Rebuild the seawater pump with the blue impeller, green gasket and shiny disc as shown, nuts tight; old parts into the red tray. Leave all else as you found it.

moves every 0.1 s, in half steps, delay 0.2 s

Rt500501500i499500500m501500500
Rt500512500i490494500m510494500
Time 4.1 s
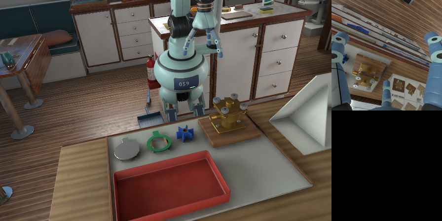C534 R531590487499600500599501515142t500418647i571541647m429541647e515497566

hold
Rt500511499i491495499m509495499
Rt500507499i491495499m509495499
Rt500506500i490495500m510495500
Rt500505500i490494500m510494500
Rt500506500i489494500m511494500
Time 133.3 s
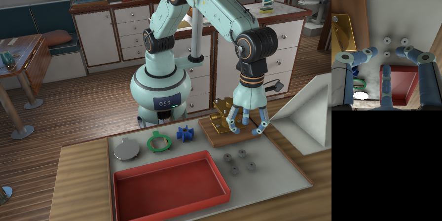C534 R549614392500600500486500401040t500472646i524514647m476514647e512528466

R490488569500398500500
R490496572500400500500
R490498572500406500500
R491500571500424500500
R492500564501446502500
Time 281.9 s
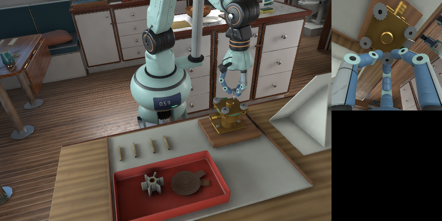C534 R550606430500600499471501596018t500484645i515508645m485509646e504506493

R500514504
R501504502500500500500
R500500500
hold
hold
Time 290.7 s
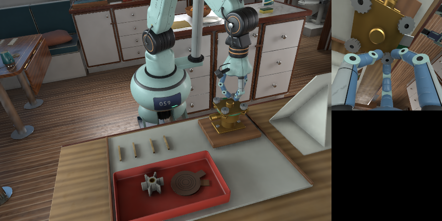C534 R550613433499600500487500599021t500483646i516509646m483510647e505507492

R500500500500594500500t500510494i485492492m517489491
R500500500500608500500t500511494i484492491m517489490
R502500499501616502500i484494492
R502498499501618502500
R501498497498618501500m515488491
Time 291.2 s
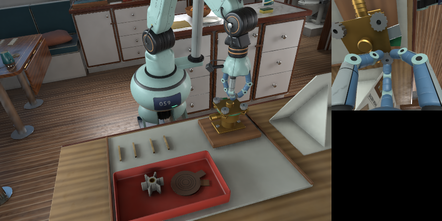C534 R550613434500600500554500584017t500485645i515507645m484511646e505507492

R501500497498616501500
R501498497500618500500
R500498496500618500500
R500500496500618500500i483496491m514488491
R500500496500618500500
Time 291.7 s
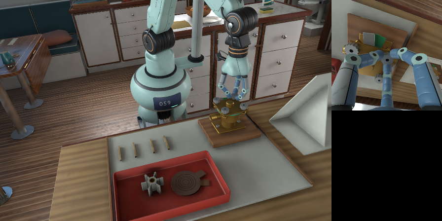C534 R550613434499600500599501490017t500485645i515507645m485510646e505507492

R499498494500618500500
R497498495499616503500
R497500495499618503500i483498492
R497500495500618500500
R495498496500618500500
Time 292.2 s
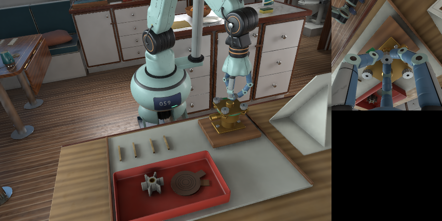C534 R550613434499600500536501407017t500484646i515506645m485509645e505507492

R495498496498618501500
R495500498498618501500
R495500498500616500500
R495498498501618502500
R495498498501618502500
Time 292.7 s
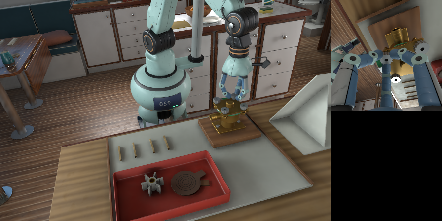C534 R551614434500600500433500426017t500483646i514507645m484508645e505507492

R496500500501618502500t500513493i485499493m515492491
R496500500500614500500
R496498502498602501500i486498494m516492491
R496498502499584503500
R498498501501548502500
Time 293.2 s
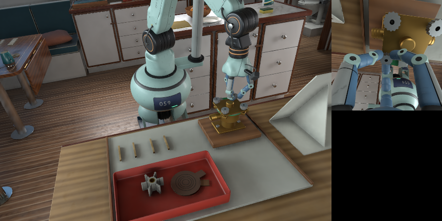C534 R550614433500600500403500526017t500484645i513508645m483508646e505507492

R498498501500518500500i487496494m518491490
hold
hold
R498498501500496500500t500509496i490497495m514493493
R498498501500490500500t500503499i497499499m505498498
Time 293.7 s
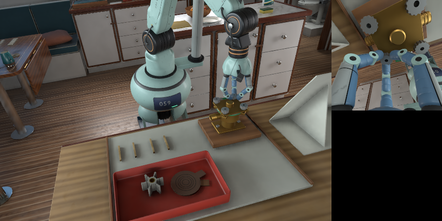C534 R550614433500600500422500562017t500484645i513508645m483508646e505507492

R498496501500464500500t500499500i501501500m499500500
R498494501500436500500t500497500i503502500m497502500
R499492503500410500500t500497500i503502500
R499490503500396500500t500498499m498502500
R500494500500392500500i502501500m500501500
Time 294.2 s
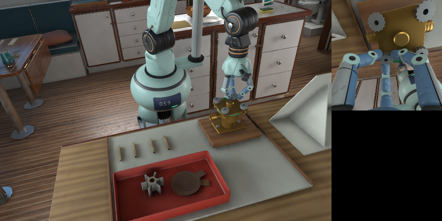C534 R550613433500600500408500540022t500482646i514509645m480508646e505507492

R500498500502388499500
R500500500502390499500i502501500
R499500498500390500500
R500500500499390498500t500499500
R502500499499390498500t500498501i502501501m500501500
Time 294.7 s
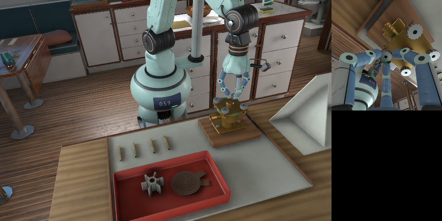C534 R550612434499600501417500444026t500480645i517511645m480510646e505507493

R500500500500390500500
R500500500500390500500t500498501
R500500500502390499500i502500501
R500500500502390499500t500498501
R500500500500390500500
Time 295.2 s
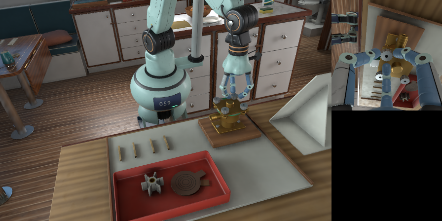C534 R550612434500600500506500400029t500478646i519512646m480511646e505506493

R500500500500392500500
R500500500500390500500i501501500m499501501
R500500500499388498500
R500500500499390498500
R500500500500390500500
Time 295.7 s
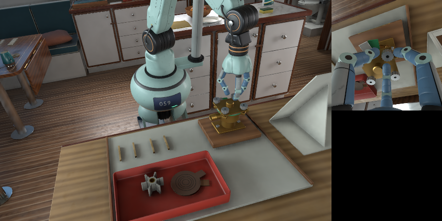C534 R550612434499600500589501454031t500476647i521512647m480511646e505507493

R500500500500390500500
R500500500500390500500
R500500500500390500500
R500502500500388500500
R500504500500388500500
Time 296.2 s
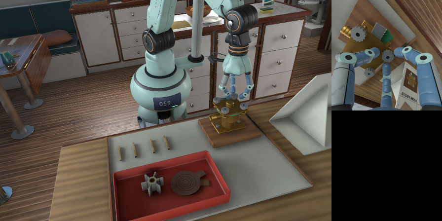C534 R550612433500600500590500544033t500476647i521512647m479512647e505506493

R500506500500392500500
R500508500500402500500
R500506500500420500500
R500504500500454500500
hold
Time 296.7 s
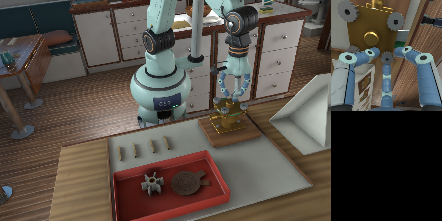C534 R550613433499600500502500600033t500476647i521512647m479512647e505507492

hold
hold
Rt500511500i490494500m510494500
R500500500500502500500t500504499i495497498m505497498
R500500500500504500500t500504500i496498500m504498500
R500500500500506500500t500503500i497498500m503499499
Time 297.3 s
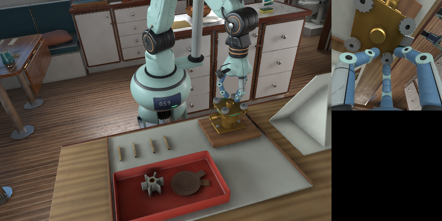C534 R550613433499600500482500598030t500478647i520512647m480512647e505507492

R500500500500512500500t500507498i492496497m510494496
R500500500500522500500t500512495i486492493m516490492
R500500500500546500500t500510495m515491492
R499498498500570500500
R499498498500594500500i488495494m513491493
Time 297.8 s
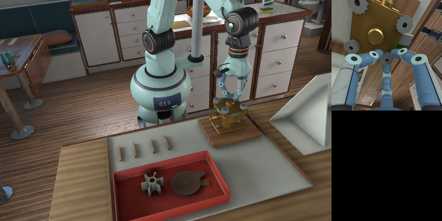C534 R550614434499600500492500600018t500484646i515508646m484510647e505507492

R500498500500610500500t500510495i486494492m515489491
R500498500500616500500t500511494i484493491m516488490
R501498497500616500500t500512494i482492490m518487489
R501498497500618500500
R501498497500618500500
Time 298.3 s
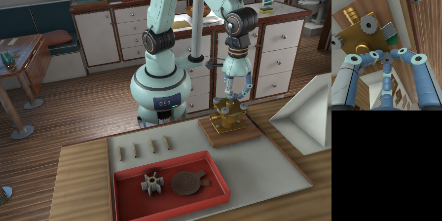C534 R550614434500600500564500577018t500485646i515507646m485510647e505507492

R501498497501618502500i481493490
R500498496501618502500
R500498496498618501500
R500498496498616501500
R498498496500618500500
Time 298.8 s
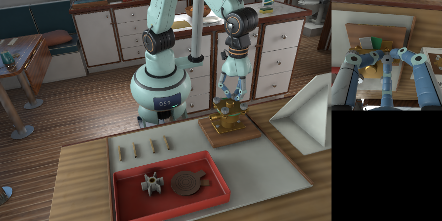C534 R550614434500600501594501467017t500485646i515507646m486510647e505507492

R497498495500618500500i480495490m516487490
R497498495500618500500
R497498495498616501500
R496498497499618503500
R496498497501618502500
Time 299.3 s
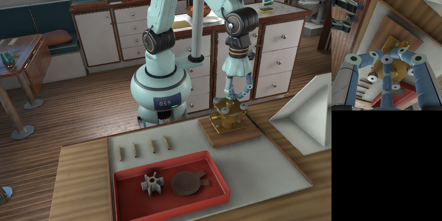C534 R550614434500600500514500401017t500484646i515507646m485509646e505507492

R496498497500618500500
R495498498498618501500
R495498498500618500500
R497498499500616500500
R497498499501618502500t500514493i482496491m517490490
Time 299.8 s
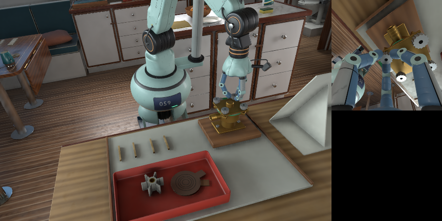C534 R550614434500600500418500443017t500483647i514506646m484508647e505507492

R498498501501616502500
R498498501498602501500t500515493i484495491m519490489
R498498501498584501500
R498498501500548500500
R498498501500516500500
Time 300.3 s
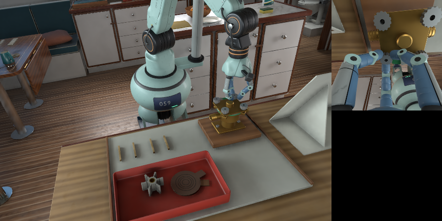C534 R550614433500600500410500543017t500484646i513508646m483508647e505507492

hold
hold
Rt500510495i488495494m515492492
R498496501500492500500t500504499i496498498m505497498
R500494500500464500500t500499500i501501500m499500500
R500492500500434500500t500497500i503502500m498502500
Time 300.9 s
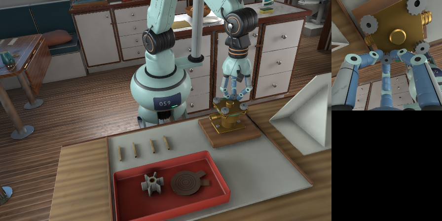C534 R550614433500600500421500561017t500484646i513508646m483508647e505507492

R498492501500412500500t500495500i504503500m497503500
R498492501500396500500t500494499i507503500m496504499
R500494500500390500500t500494499m497503499
R500496500500390500500t500497499m499502499
R500498500500390500500
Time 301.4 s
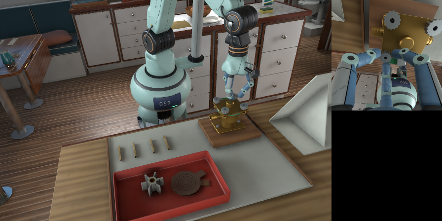C534 R550612433500600500400500503027t500478647i517510646m479510647e505507493

R500500500502390499500t500501500m501500500
R500500500502388499500
R500500500500390500500
R500500500499390498500
R500500500501390497500
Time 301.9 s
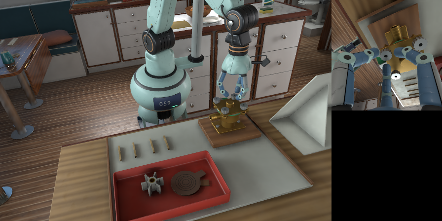C534 R550612434499600500447500415033t500475646i521512646m479512646e505506493

R500500500500390500500
R502500499500390500500
R502500499500390500500
R500500500500390500500
R500500500500390500500
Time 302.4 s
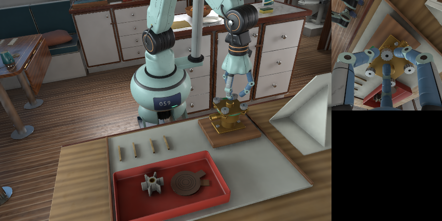C534 R550612433500600500546500411033t500476646i521512646m479512646e505506493

R500500500500390500500
R500500500500392500500
R500500500500392500500
R500500500502390499500
R500500500502390499500
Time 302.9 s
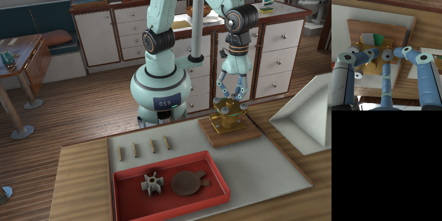C534 R550612433499600500600501494033t500476646i521512646m479512646e505506493

R500502500499390498500
R500502500499390498500
R500504500500390500500
R500506500500392500500
R500508500500406500500
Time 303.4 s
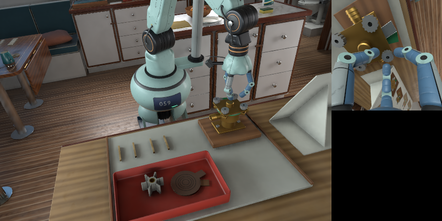C534 R550612433500600500557500582033t500476646i521512646m479512646e505507493

R498506501500422500500
R500504500500452500500
R500502500
hold
hold
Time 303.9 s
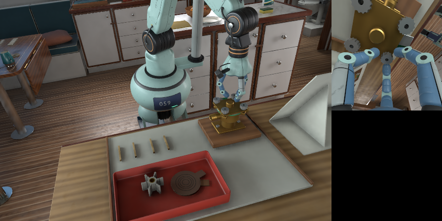C534 R550613433499600500482499598033t500476646i521512646m479512646e505507492

Rt500505500i496498500m505497500
R500500500500502500500t500511500i490495500m510495500
R500500500500504500500t500508500i493496500m507496500
R500500500500506500500t500501499i496498498m504498498
R500500500500512500500t500502498i495497496m508495495
R500500500500522500500t500503497i494497495m509495494
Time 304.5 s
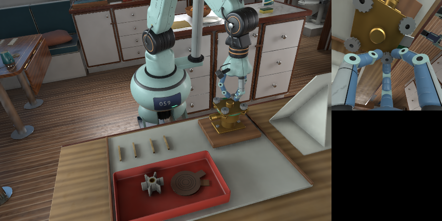C534 R550613433499600500483499598020t500483646i515509647m483510648e505507492

R499500498500544500500t500506498i491496496m511494495
R499498498500566500500
R499498498500588500500m510493495
R499498498500602500500t500506497i489496495m511491494
R500498500498608501500t500507497i487495494m513490493
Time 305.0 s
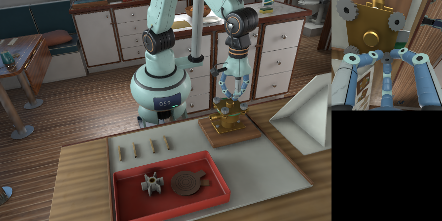C534 R550614434500600501515500599019t500484645i515508645m484510646e505507492

R500498500499608503500
R501498497500610500500
R501498497500608500500i487495494
R499498498500608500500i486495493
R498500496500608500500
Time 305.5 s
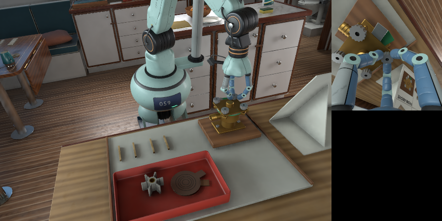C534 R550614434499600500591500542018t500484645i516507646m485510646e505507492

R498498496500608500500
R500498496500608500500i486496493
R500498496500610500500
R498498496501608502500t500508496i485497493m511491493
R498498496501608502500
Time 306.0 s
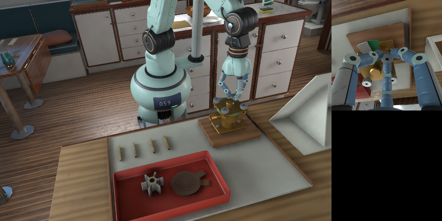C534 R550614434500600500583500445018t500484646i516507646m486510646e505507492

R498498496498608501500
R496498497498608501500
R496498497500606500500i485498494m511492494
R496498497500608500500
R496498497500608500500
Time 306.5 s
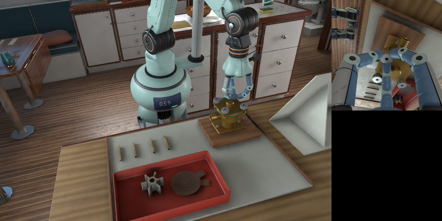C534 R550614434499600500496500400018t500483646i516506645m486509646e505507492

R496498497500610500500
R497498499499610503500
R497498499499608503500
R497498499500606500500
R497498499500608500500
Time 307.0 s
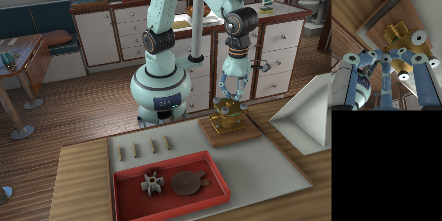C534 R550614434500600500413500451018t500482646i515506645m484508646e505507492

R497498499500608500500
R498498501501594502500i487499495
R498498501501578502500
R500498500498546501500
Rt500506497i491501496m509494495
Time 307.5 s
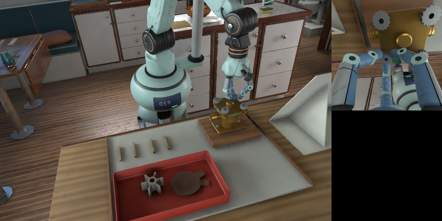C534 R550614434500600501410500544018t500483646i514507645m484508647e505507492

R497498499500502500500t500506497i489500495m510492494
Rt500508496i487499494m512491493
Rt500509496i486498494m513491492
R500498500t500507497i490498495m510493494
R500498500500498500500t500502499i497500498m504498498
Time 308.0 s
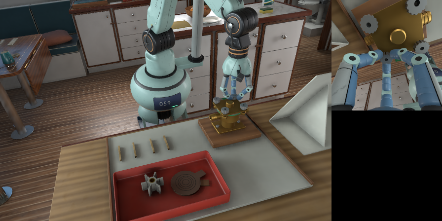C534 R550614433500600500421500561018t500483645i514507645m484509647e505507492

R498498501500492500500t500499500i501501500m499500500
R498496501500470500500t500496500i503502500m497501500
R500492500500444500500t500495500i504502500m496502500
R500490500500424500500i503502500
R500492500500410500500t500498500i503502500m497502500
R500496500500406500500t500499501i502502501
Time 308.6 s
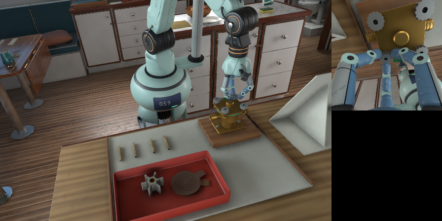C534 R550613433499600500409499542024t500480646i517509645m481510647e505507492

R500500500502404499500t500499501i502502501
R500504500502404499500t500499501m500501500
R499508498499406498500t500499500
R500508500499414498500i501501500
R500506500500430500500
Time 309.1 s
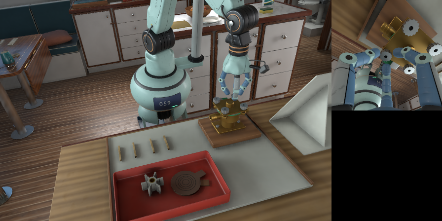C534 R550612434499600501406499466031t500477646i520511646m478512647e505507493

R500504500500460500500
hold
hold
hold
hold
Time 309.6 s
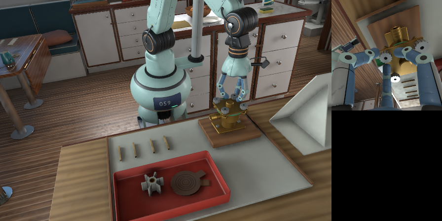C534 R550613433500600500441500419032t500476646i521512646m479512647e505507492

Rt500510500i491495500m510494500
R500500500500502500500t500502499i497498499m504498498
R500500500500504500500t500506498i492496497m509495496
R500500500500506500500t500508495i490494494m510494493
R500500500500512500500t500506498i493496497m506496497
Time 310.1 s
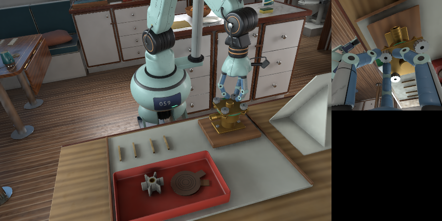C534 R550613433500600500441500420023t500480647i517509646m484510647e505507492

R500500500500520500500t500506498
R500498500500538500500
R500498500500556500500m505496498
R500500500500574500500t500506498i493497497m505495498
R500500500500586500500t500507497i493498497m505493497
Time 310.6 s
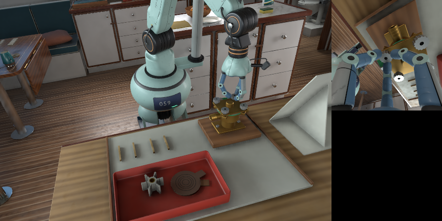C534 R550613434500600500427500431019t500481646i515508645m487509644e505507492

R501500497501590502500i492499497m504492497
R501500497501590502500m504491497
R501500497500590500500t500508496i490499496m505490496
R499500498500588500500t500510496m505487495
R501500502500580500500t500509496m506485494
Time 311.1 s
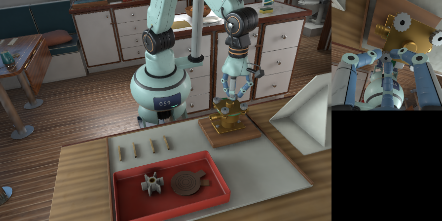C534 R550613434499600501400499501019t500481646i515507645m488512645e505507492

R503500501498566501500i492500497m505483494
R502500499498540501500
hold
hold
Ri492500497m504484494
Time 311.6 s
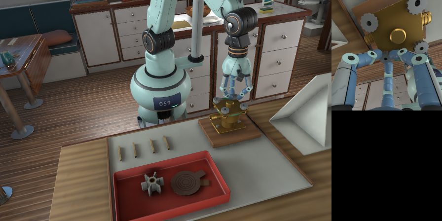C534 R550613434500600500420500561018t500481646i513507644m488511645e505507492

Rt500507497i494500498m506491496
Rt500502499i498500499m501496499
Rt500499500i501500500m499500500
Rt500497500i503501500m497501500
R501498497t500495500i504502500m496501500
R499488498
R499478498t500498500m498500500
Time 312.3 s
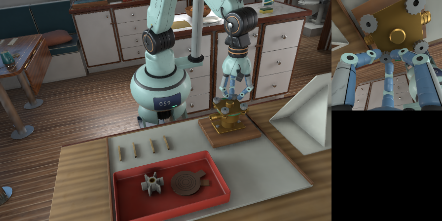C534 R550613433500600500421500561022t500479646i515509645m486514645e505507492

R495476491500494500500i502501500m497500500
R491480484500484500500t500499501i503502501m496500501
R490488482502458499500i504502502m495499501
R490496482500432500500m496499501
R490500485500412500500t500499500i502501501
